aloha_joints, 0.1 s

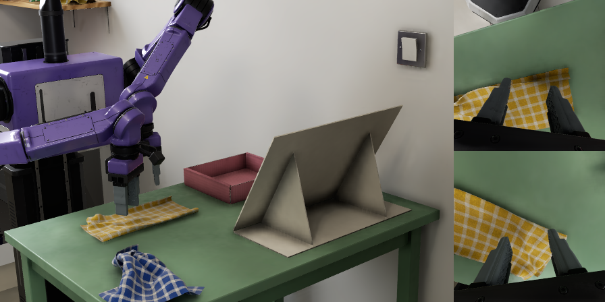R joints 78 24 104 93 -54 -126 -104, 489 -46 71, -4 -2 -100, 59 -81 -1, 52. L joints 142 19 44 128 -42 -56 67, 361 76 71, 4 0 -100, 41 91 1, 52. Torso joints 663. Base. Camera 1954 -828 685, -77 57 -28, 60 80 -3
[2.485, 0.337, 0.770, 2.230, -0.742, -0.978, 1.165, 0.55, 1.368, 0.416, 1.813, 1.627, -0.937, -2.207, -1.810, 0.55, 0.663, 0.000, 0.000, 0.000]

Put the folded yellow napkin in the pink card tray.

[2.506, 0.241, 0.774, 2.204, -0.728, -0.907, 1.317, 0.55, 1.409, 0.347, 1.763, 1.536, -0.915, -2.163, -1.653, 0.55, 0.663, 0.000, 0.000, 0.000]
